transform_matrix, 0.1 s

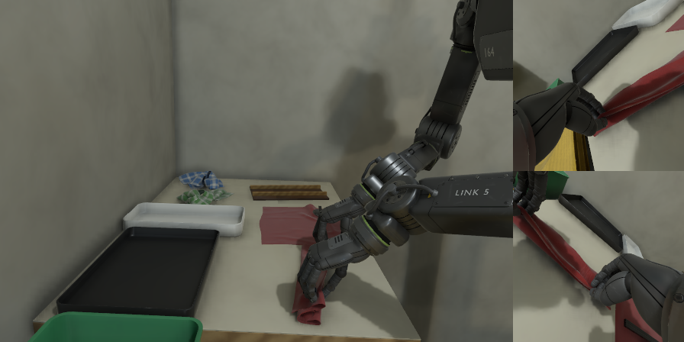R 408 -21 32, 11 2 -99, 99 -6 11, 1, tips 13 34 103, 18 48 105, 3 48 105, -10 48 102, -24 49 92. L 447 154 36, 11 -4 -99, -99 5 -11, 6, tips 13 -33 103, 18 -50 105, 3 -51 105, -10 -51 102, -24 -53 92. Base. Camera 529 714 373, 5 -97 -24, -100 -6 2
right matrix: 0.061 0.992 0.113 0.408 0.998 -0.065 0.025 -0.021 0.032 0.111 -0.993 0.032; gripper: 0.001; thumb: 0.013 0.034 0.103; index: 0.018 0.048 0.105; middle: 0.003 0.048 0.105; ring: -0.010 0.048 0.102; little: -0.024 0.049 0.092
left matrix: -0.055 -0.992 0.111 0.447 -0.998 0.051 -0.042 0.154 0.036 -0.113 -0.993 0.036; gripper: 0.006; thumb: 0.013 -0.033 0.103; index: 0.018 -0.050 0.105; middle: 0.003 -0.051 0.105; ring: -0.010 -0.051 0.102; little: -0.024 -0.053 0.092
base: 0.000 0.000 0.000

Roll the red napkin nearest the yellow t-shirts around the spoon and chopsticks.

right matrix: 0.071 0.995 0.076 0.404 0.997 -0.074 0.026 -0.020 0.031 0.074 -0.997 0.031; gripper: 0.016; thumb: 0.013 0.026 0.104; index: 0.018 0.052 0.105; middle: 0.003 0.051 0.105; ring: -0.010 0.051 0.102; little: -0.023 0.053 0.092
left matrix: -0.062 -0.996 0.065 0.443 -0.997 0.059 -0.042 0.155 0.038 -0.068 -0.997 0.037; gripper: 0.024; thumb: 0.013 -0.021 0.105; index: 0.018 -0.058 0.106; middle: 0.003 -0.057 0.105; ring: -0.010 -0.057 0.102; little: -0.023 -0.059 0.092
